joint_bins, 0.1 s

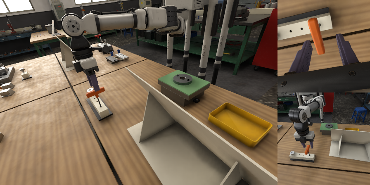R joints -34 106 97 54 -106 -94 -13, 899 82 166, 1 2 -100, 11 99 2, 45. Torso joints 626. Base. Camera 1045 574 429, -49 -66 -56, -75 65 -11

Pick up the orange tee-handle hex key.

129 126 128 130 130 129 127 85 128 128 128 128
